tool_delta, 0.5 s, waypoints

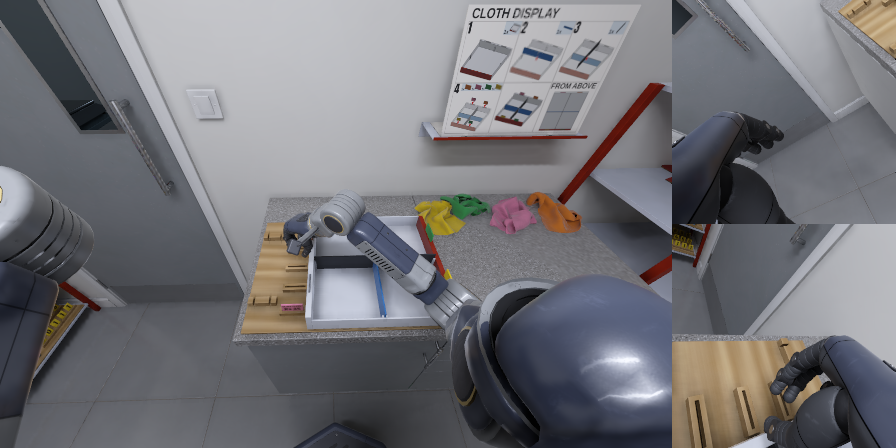R -96 506 420, -7 100 5, -75 -9 65, 20, tips 15 29 124, 24 64 125, 6 64 125, -10 40 66, -21 39 59. L -487 382 38, 1 100 0, 11 0 -99, 96, tips 15 12 123, 21 -106 124, 4 -106 125, -13 -107 122, -28 -104 102. Base. Head -26 44. Camera 645, 0 70 71, 100 0 0

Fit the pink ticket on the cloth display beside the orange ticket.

R567461503500495568501t500500500i499500500m500500500r500500500l500500500 L500500500500500500500 B500500500
